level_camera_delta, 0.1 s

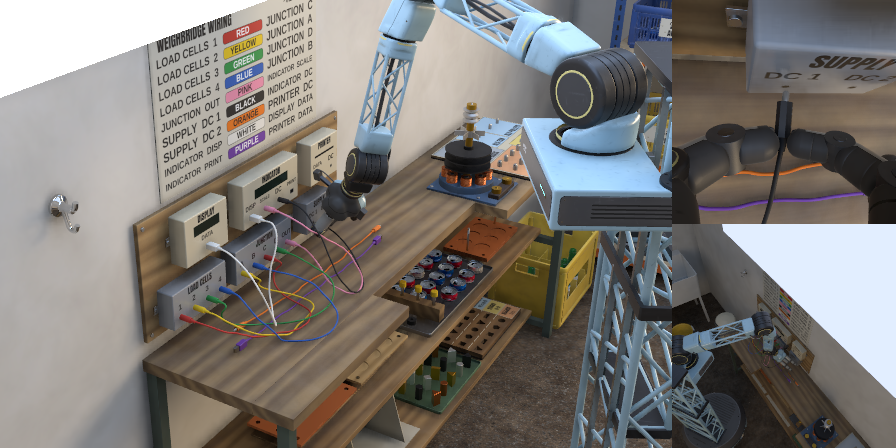R -17 1149 2258, -35 81 46, 58 -20 79, 5, tips 0 -16 158, 30 95 176, 0 12 161, -30 95 176. Base. Camera 2041, 0 45 89, 100 -1 0

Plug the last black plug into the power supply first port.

R496500502500500500495t500509494i500500500m500486492r500499500 B500500500
